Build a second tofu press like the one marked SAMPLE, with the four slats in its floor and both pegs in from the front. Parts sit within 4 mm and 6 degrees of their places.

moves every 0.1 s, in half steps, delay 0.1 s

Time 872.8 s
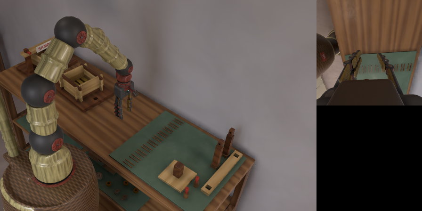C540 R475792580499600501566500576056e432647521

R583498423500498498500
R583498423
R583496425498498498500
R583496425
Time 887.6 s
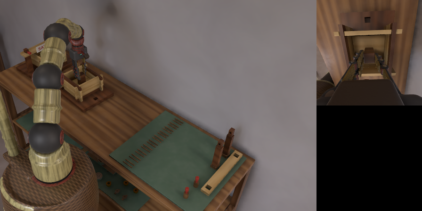C540 R403801670500600500569500572035e405683576

R499498496500500502515
hold
hold
hold
hold
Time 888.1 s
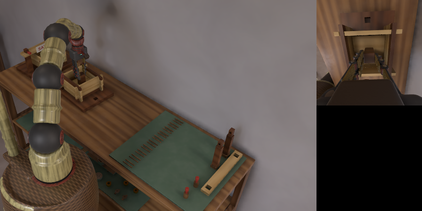C540 R403801670499600500569500572035e405683576

hold
R502496498500500500500
hold
R499488496
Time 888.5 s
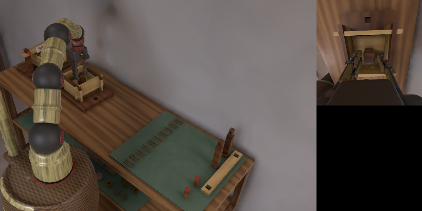C540 R403802670499600500569500572050e405684576

R499464496
R501436496
R501416496
R501408496
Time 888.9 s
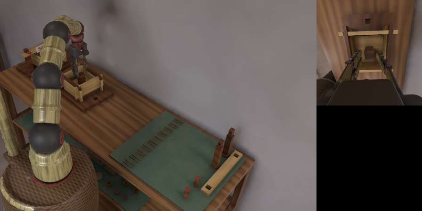C540 R403793670499600500569500572050e405680574

R500406498
R500412498
R500428498
R499450496
